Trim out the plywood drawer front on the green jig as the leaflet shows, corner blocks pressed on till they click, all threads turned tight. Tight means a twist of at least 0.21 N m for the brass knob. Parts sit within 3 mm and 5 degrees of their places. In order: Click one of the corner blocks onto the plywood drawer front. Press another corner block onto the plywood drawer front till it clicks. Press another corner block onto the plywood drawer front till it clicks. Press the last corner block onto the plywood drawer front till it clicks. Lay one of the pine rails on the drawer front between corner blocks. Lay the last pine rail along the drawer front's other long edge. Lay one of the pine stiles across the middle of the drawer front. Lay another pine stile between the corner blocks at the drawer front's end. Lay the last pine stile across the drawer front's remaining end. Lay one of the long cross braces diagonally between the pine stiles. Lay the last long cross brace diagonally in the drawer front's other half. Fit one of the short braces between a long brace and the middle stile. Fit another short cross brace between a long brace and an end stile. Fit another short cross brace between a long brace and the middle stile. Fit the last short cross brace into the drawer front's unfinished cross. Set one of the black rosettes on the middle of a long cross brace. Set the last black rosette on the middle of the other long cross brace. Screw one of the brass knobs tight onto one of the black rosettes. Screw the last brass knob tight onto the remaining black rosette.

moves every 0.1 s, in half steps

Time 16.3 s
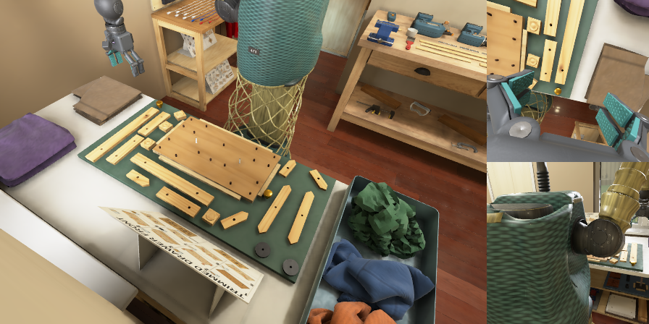C550 R391643485500600500416500554112e431502562

hold
B500500502
B500500507
B500500514
B500500521
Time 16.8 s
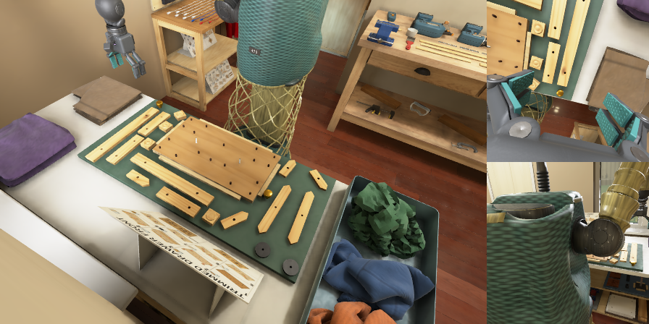C550 R393643482500600500415500552112e431502560

R502500497 B500500529
B499500536
B499500541
R503498500 B500500547
B500500554
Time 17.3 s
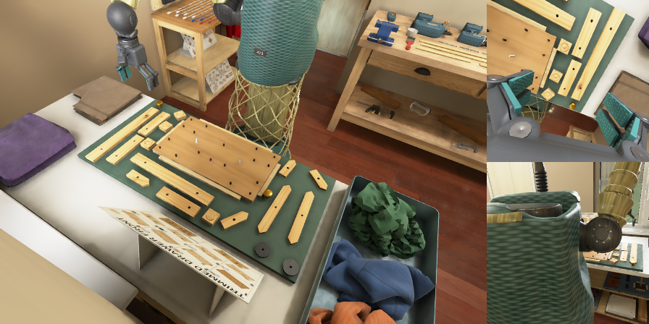C550 R411643458500600500407500538112e436502544

B499500559
R503500500 B499500564
B500500569
B500500573
B499500576
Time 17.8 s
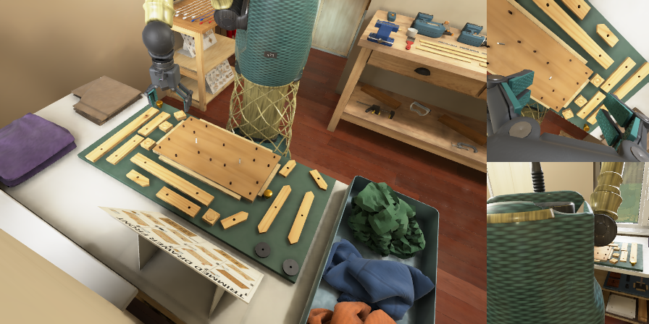C550 R448643427500600500401500513112e449502517

B499500579
B499500581
R503498500 B499500583
B500500583
B500500584
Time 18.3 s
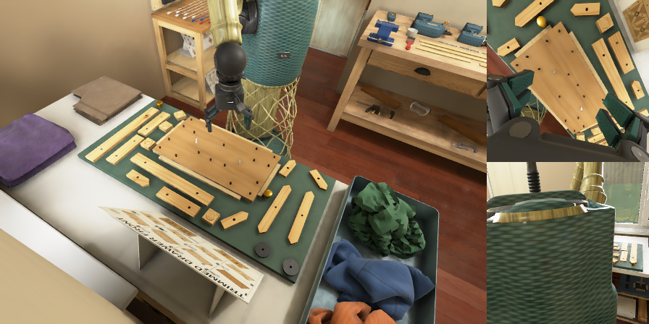C550 R500643404500600500402500482112e473502490

B499500584
B499500582
B499500582
B499500578
B500500576
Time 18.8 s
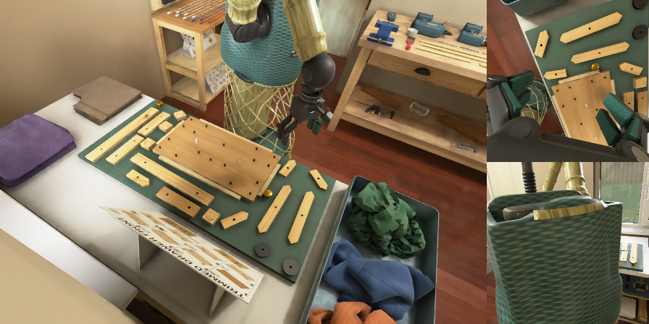C550 R557643398500600500412500453112e505502472

B500500572
R500500500 B499500569
B499500566
B500500560
R499500502 B500500554
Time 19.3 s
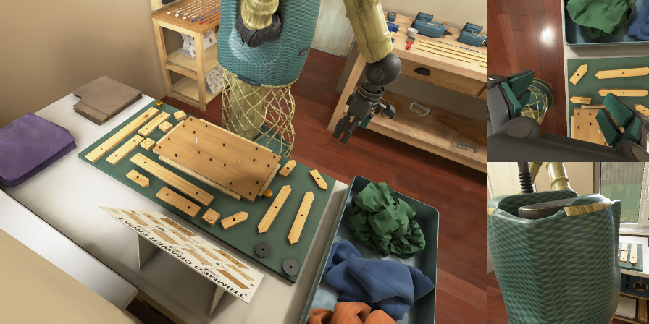C550 R602643406500600500426500432112e534502465

B499500549
R497498500 B499500543
B500500537
B500500530
B500500523
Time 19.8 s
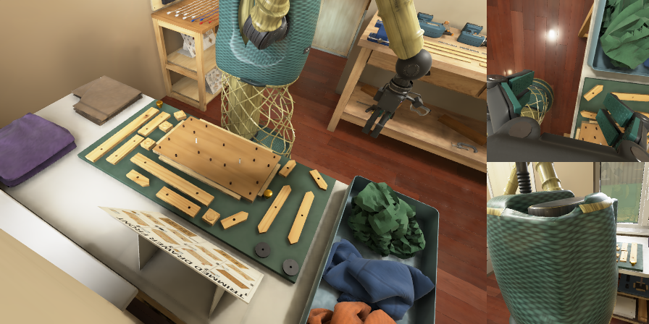C550 R626643416500600500437500422112e552502465

R497500500 B500500516
R496498499 B500500509
B501500503
B507500499
B516500498
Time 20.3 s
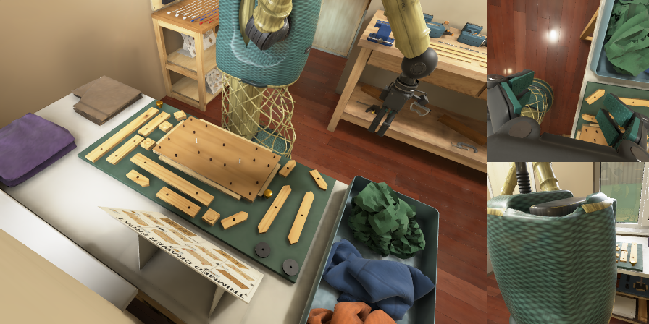C550 R630642416500600500439500421112e556502464

B525500498
B534500497
R503502500 B541500496
B548500496
B554500496
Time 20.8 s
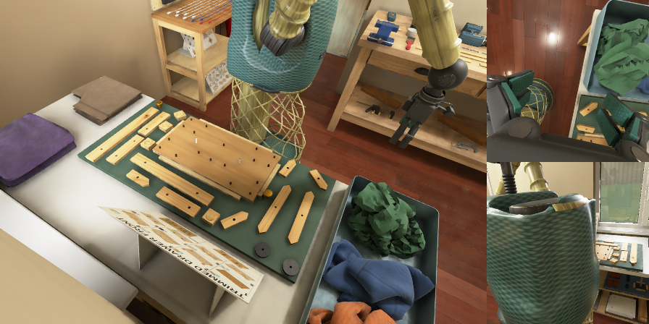C550 R646643402500600500438500422112e571502452

B559500496
B564500495
B567499495
B568499495
B568500497
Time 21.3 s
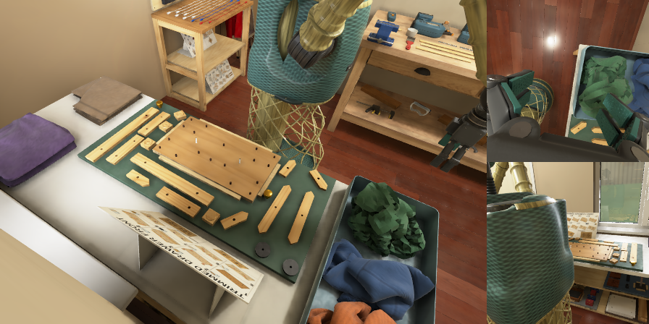C550 R671643378500600500436500423112e596502430

B567500497
B565500496
B561500496
B556500496
B550500496
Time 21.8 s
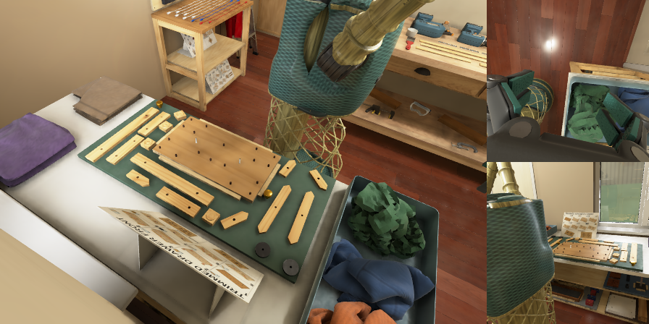C550 R694643356500600500435500424112e621502408

B544500497
B536500498
B527500498
B519500498
B510500499
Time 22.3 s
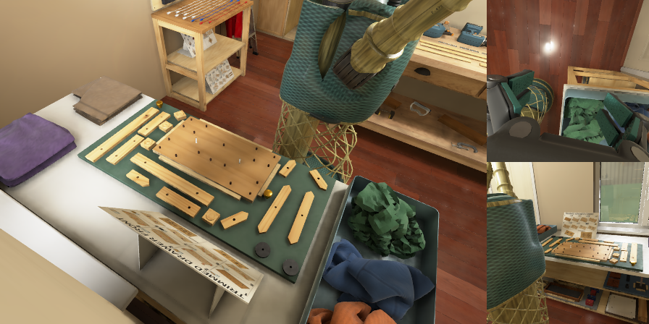C550 R705643346500600500435500424112e633502397

B503500499
B500500495
B500500487
B500500480
B500500474
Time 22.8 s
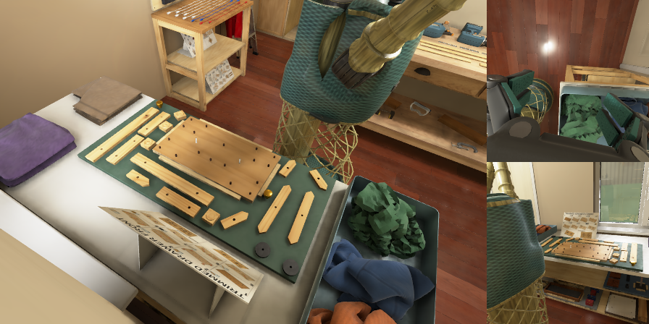C550 R697643342500600500431500427112e630502396

R497500500 B501500468
R497498500 B501500462
B501500456
B502500450
B502500445
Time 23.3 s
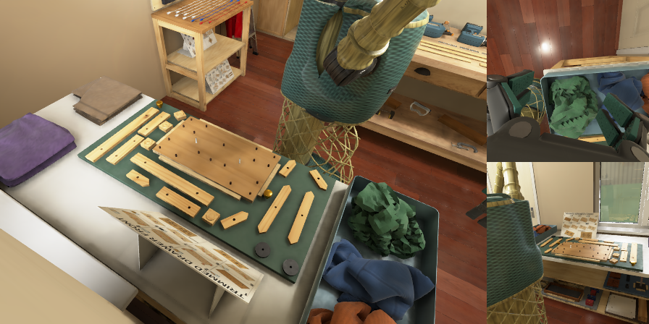C550 R668643333500600500420500440112e612502397

R499500502 B502500440
B502499436
B503499431
B503499428
R500500500 B503499424
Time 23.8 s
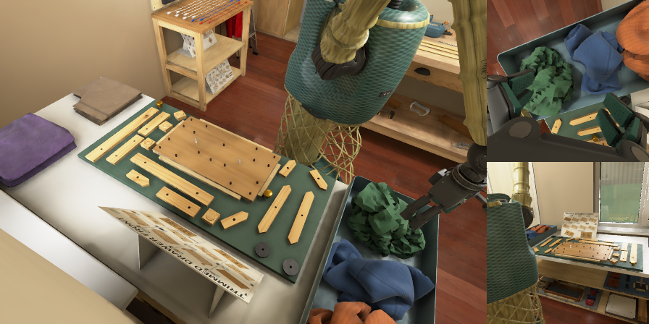C550 R621643329500600500408500462112e584502405

B503499422
B503499420
B503499418
R500498500 B503499417
B503499416
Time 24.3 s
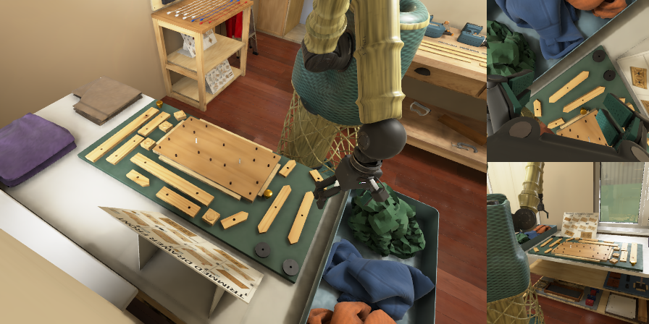C550 R566643339500600500400500492112e554502423

B503499416
B503499417
B503499417
B503499419
B502499420
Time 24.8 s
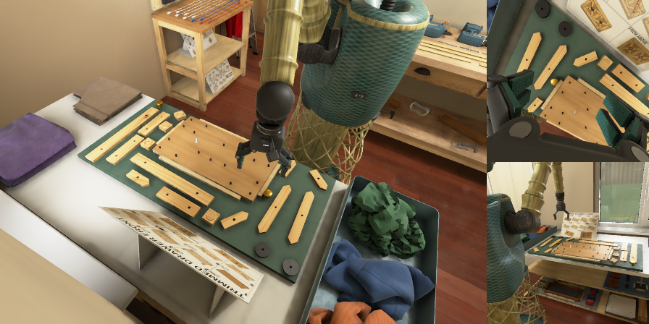C550 R516643367500600500403500524112e530502451

B502499422
B502499425
B502499428
R503500500 B502499433
B502499437
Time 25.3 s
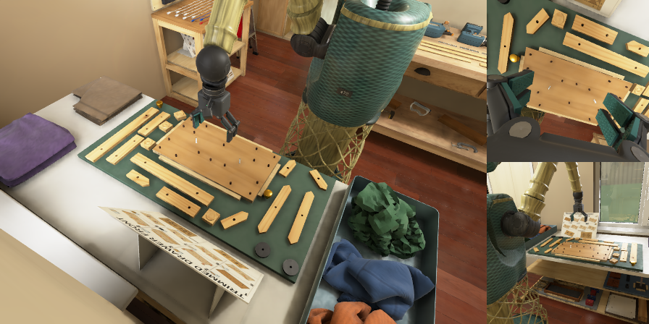C550 R481643403500600500413500549112e518502480

B502499441
B502499446
R501500498 B501499452
B501499457
B501499463
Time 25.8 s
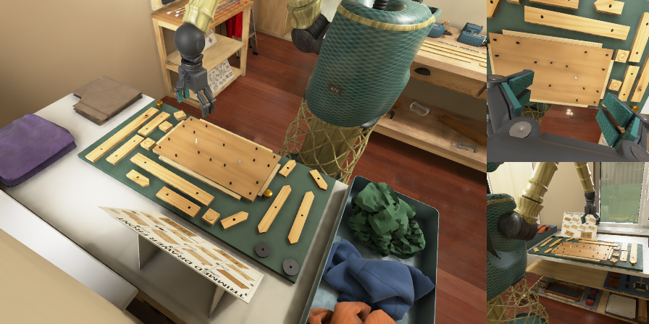C550 R464643433500600500424500565112e514502502

R501498498 B501499469
B501499475
B500499481
R502500497 B500499488
B500499494
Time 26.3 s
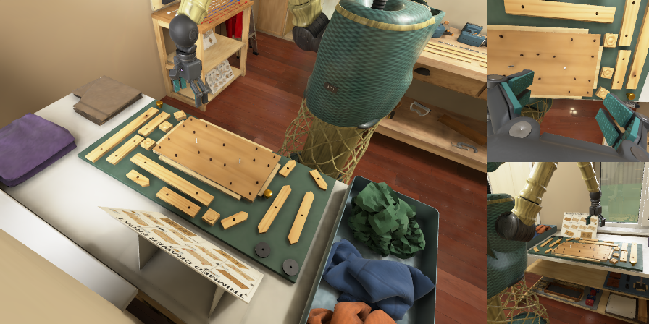C550 R459643445500600500429500570112e514502512

hold
R501500498
hold
hold
hold
R494506508500492500460 B500500500
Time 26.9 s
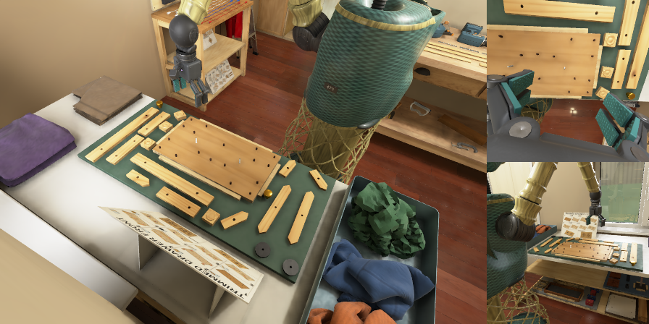C550 R459643445500600500429500570112e514502512

R489512519500482500460
R482518529500474500460
R477522535500468500460
R476522537500464500479
R475524539500464500500
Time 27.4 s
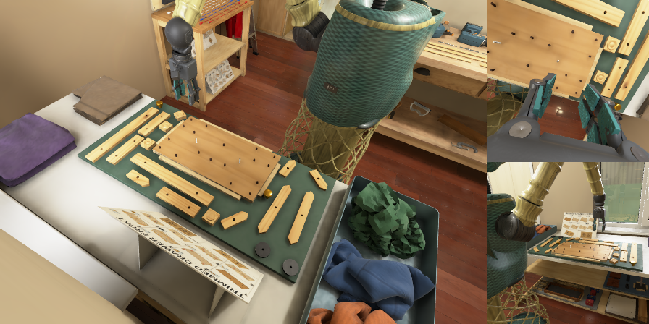C550 R453649454501600500412500547053e506506521

R476524542500462500500
R476524542499462502500
R474524540500462503500
R474524540502464501500
R475526539500464500500
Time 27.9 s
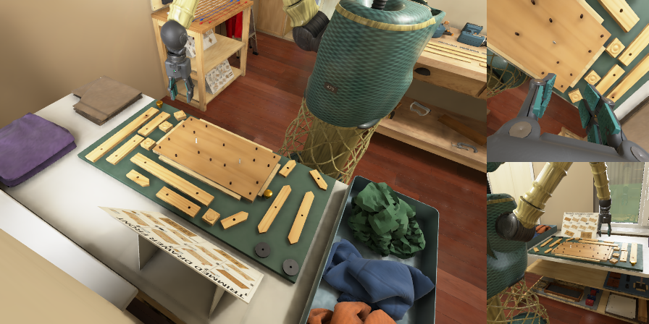C550 R446656465500600500401500513053e497513534

R474526540500462500500
R476526542500462500500e469532551
R477526540502464501500e470534550
R475528539502464501500e472534546
R475530539500462500500
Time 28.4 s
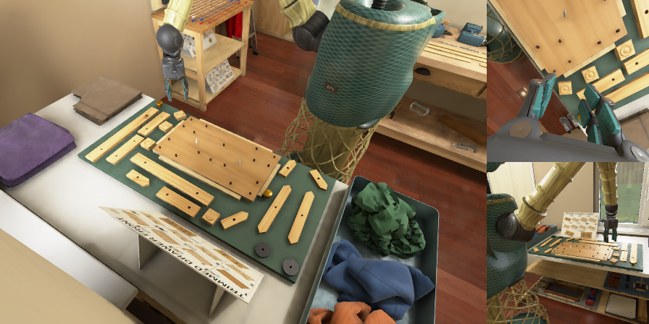C550 R439664476500600500403500477053e488522548

R475534539500462500500
R476538542500464503500
R476540537500466503500
R481542531500470500500
R487542522500478500500
